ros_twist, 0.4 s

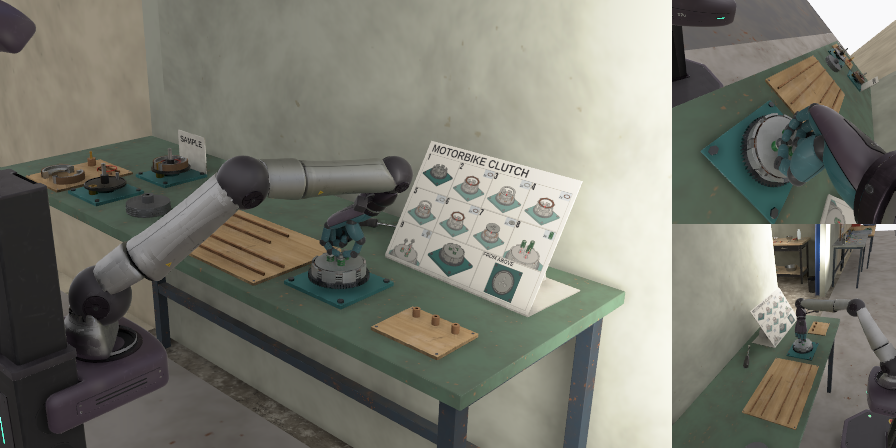R 568 -142 64, 0 1 -100, -29 96 1, 0, tips 18 35 106, 19 56 108, 6 43 71, -10 40 63, -21 39 57. Base. Camera -635 -1314 787, 66 66 -36, 70 -71 0

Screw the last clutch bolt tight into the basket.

twist: {linear: {x: 0.001, y: -0.004, z: 0.000}, angular: {x: -0.01, y: -0.01, z: -1.72}}
gripper: {position: 0.000}
thumb: {thumb_x: 0.000, thumb_y: 0.002, thumb_z: -0.002}
index: {index_x: 0.001, index_y: -0.003, index_z: -0.001}
middle: {middle_x: 0.000, middle_y: 0.000, middle_z: -0.007}
ring: {ring_x: 0.000, ring_y: 0.000, ring_z: -0.007}
little: {little_x: -0.001, little_y: 0.001, little_z: -0.006}
cmd_vel: {linear: {x: 0.000, y: 0.000}, angular: {z: 0.000}}
